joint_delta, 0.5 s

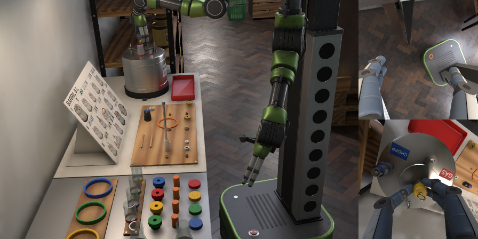R joints 27 14 89 -25 -76 -135, 518 -486 250, -2 7 -100, -32 94 7, 15, tips 0 -15 145, 12 15 147, -12 17 146. L joints 58 -5 64 15 -107 -8, 240 339 12, 21 -27 -94, -52 -84 12, 126, tips 0 75 145, 12 -74 147, -12 -74 147. Torso joints 817. Base. Camera 670 1498 868, -14 -87 -47, -98 19 -6

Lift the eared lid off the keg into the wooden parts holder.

R498500517502484493486t500517493i500487495m500489496 L501501499500500499500 B500500500
